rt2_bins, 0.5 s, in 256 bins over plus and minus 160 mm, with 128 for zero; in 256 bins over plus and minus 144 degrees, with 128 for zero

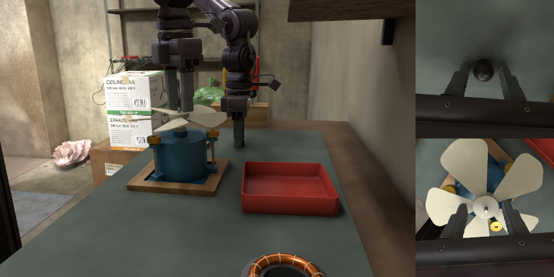R 460 7 1014, 1 0 -100, 71 -70 0, 50. L 549 215 879, 0 0 -100, 3 -100 0, 44. Base. Camera 656 -604 1131, -22 93 -29, 98 22 -3

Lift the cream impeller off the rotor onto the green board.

0 128 127 128 128 128 128 138 128 127 129 128 128 128 153 128 128 128
